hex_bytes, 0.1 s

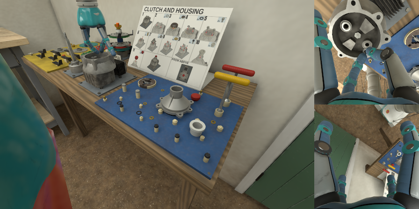R 394 -212 -61, 0 100 0, -68 0 73, 126, tips 0 -73 123, 72 0 123, 0 72 123, -72 0 123. L -210 145 515, 0 100 1, 62 0 78, 2, tips 0 8 123, 86 0 117, 0 -8 124, -86 0 117. Base. Head 47 37. Camera 1089, 0 61 79, 100 0 0

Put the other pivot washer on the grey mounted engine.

8008008008008008000008008008008008008008008008008008008007F87FE843800800800FFF800800800800800800800800800800800800800800800800800
